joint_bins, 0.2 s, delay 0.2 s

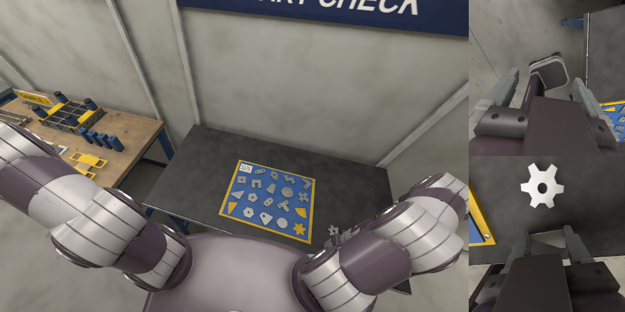R joints 52 49 39 103 0 -12 -47, 224 -394 19, 1 -1 -100, -8 -100 1, 59. L joints 68 11 41 110 0 17 -11, 168 460 195, 0 0 -100, 84 -54 0, 94. Torso joints 867. Base. Camera 14 10 885, 59 8 -80, 13 -99 0

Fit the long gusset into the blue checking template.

126 117 127 137 128 131 128 135 128 128 128 128 128 128 128 255 128 128 128 128
